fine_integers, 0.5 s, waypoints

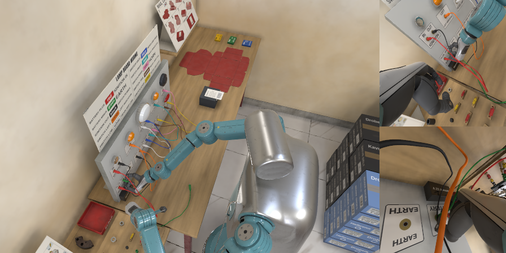R 676 41 100, 100 2 -6, -6 71 -70, 1, tips 17 34 106, 19 55 109, 6 45 63. L 512 211 171, 1 0 -100, -90 43 -1, 13, tips 18 -27 107, 18 -66 107, 6 -44 74. Base. Camera 157 573 1329, 20 -61 -77, -95 -32 0
67613,4135,10000,-6498,15354,-5860,62,1700,3432,10609,1873,5536,10856,607,4453,6286,51203,21131,17108,-16682,26547,-130,1272,1784,-2726,10686,1760,-6637,10739,612,-4360,7404,0,0,0

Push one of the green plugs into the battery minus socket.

67448,4195,9897,-6484,15364,-5882,0,1964,5404,9412,2294,3561,9472,609,4460,6283,51335,21155,17088,-16498,26641,80,1273,1784,-2745,10694,1752,-6657,10743,607,-4366,7421,-6,-20,0
